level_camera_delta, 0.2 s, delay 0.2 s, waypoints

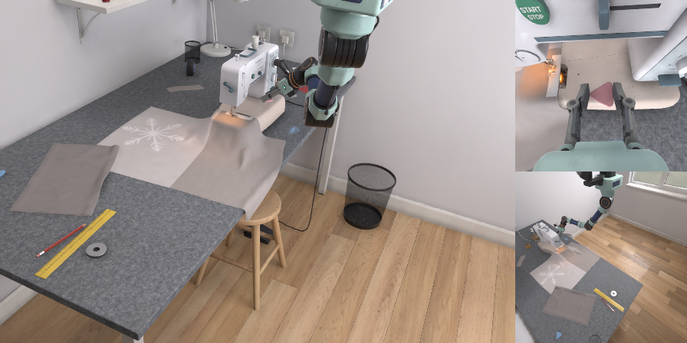R 103 835 1836, -67 67 32, 43 0 90, 40. Base. Camera 969, 4 55 84, 100 -8 0

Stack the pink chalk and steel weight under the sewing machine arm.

R448529526500500500499 B500499500
